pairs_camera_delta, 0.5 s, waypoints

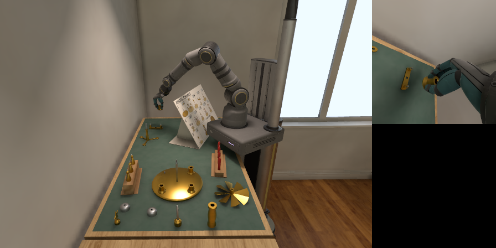R -170 -108 1387, 11 84 53, -82 -22 52, 14, tips 13 25 104, 20 52 105, 5 53 106. Base. Camera 1414, -1 -92 -40

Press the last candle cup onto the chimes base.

position x=-14 y=+57 z=-132 rotation rx=-0.3 ry=-11.7 rz=-5.4 grip=-14 thumb thumb_x=+1 thumb_y=+11 thumb_z=-3 index index_x=-1 index_y=-6 index_z=-1 middle middle_x=+0 middle_y=-6 middle_z=-2 | base forward=+0 left=+0 turn_left=+0.0
